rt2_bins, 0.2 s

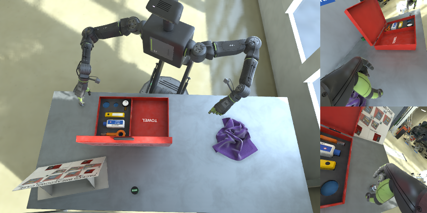R 542 -325 929, -1 3 -100, 100 -5 -1, 33, tips 15 14 124, 15 80 125, 7 44 74, -10 40 66, -22 39 59. L 243 452 983, -2 -21 -98, -94 35 -5, 44, tips 15 -6 124, 15 -87 125, 6 -44 74, -10 -40 66, -21 -40 59. Base. Camera 893 383 2278, -36 -17 -92, -46 89 2

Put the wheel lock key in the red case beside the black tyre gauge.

0 143 96 120 126 126 138 166 128 128 128 128 128 128 128 128 128 128 128 128 128 128 128 128 128 128 128 128 128 136 128 128 128 128 128 128 128 128 128 128 128 128 128 128 128 128 128 128
